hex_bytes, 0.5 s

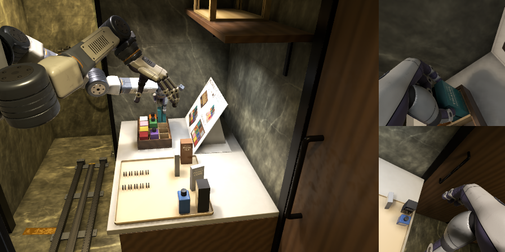R -97 326 785, 0 100 0, 100 0 -8, 96, tips 15 -12 123, 21 106 124, 4 106 125, -13 107 122, -28 104 102. L -135 649 1436, -1 99 10, 16 10 -98, 31, tips 15 -15 125, 15 -78 126, 6 -45 63, -10 -43 56, -22 -41 51. Base. Camera 772, 1 47 88, 100 -1 0

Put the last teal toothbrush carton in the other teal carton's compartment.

80080080080080080000080080080080080080080080080080080080080080080080980582B800800800D4A800800800800800800800800800800800800800800800800800800
